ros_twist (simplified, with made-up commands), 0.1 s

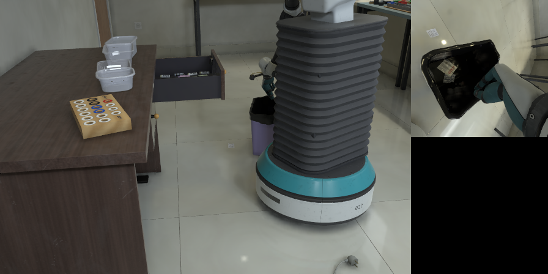R -154 -516 362, -25 39 -88, -29 -90 -32, 0, tips 14 39 125, 18 50 125, 6 44 73, -10 41 64, -21 40 58. Base. Camera 1290 1174 1141, -45 -78 -42, -86 51 -3

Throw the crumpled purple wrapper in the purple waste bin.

twist: {linear: {x: 0.068, y: 0.000, z: 0.038}, angular: {x: 0.15, y: 0.44, z: 0.66}}
gripper: {position: 0.000}
thumb: {thumb_x: 0.003, thumb_y: -0.041, thumb_z: 0.005}
index: {index_x: 0.004, index_y: 0.044, index_z: 0.010}
middle: {middle_x: 0.000, middle_y: 0.000, middle_z: 0.000}
ring: {ring_x: 0.000, ring_y: 0.000, ring_z: 0.000}
little: {little_x: 0.000, little_y: 0.000, little_z: 0.000}
cmd_vel: {linear: {x: 0.000, y: 0.000}, angular: {z: 0.00}}
